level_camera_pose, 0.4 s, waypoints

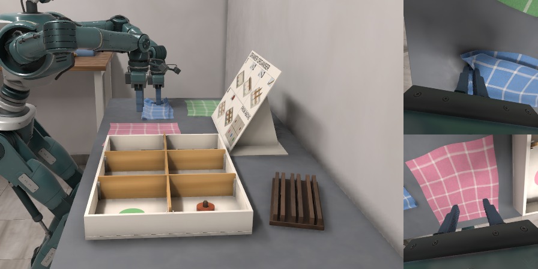R -198 410 1501, 1 100 0, 7 0 -100, 52. L -175 508 1929, 1 100 -3, 12 -3 -99, 10. Base. Camera 1321, 1 32 95, 100 -2 0
R450602625501600500507500400052 L456627732501600497512497401010 B500500500

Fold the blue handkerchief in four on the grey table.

R451602625 L456628733501600497512497401001 B500501500
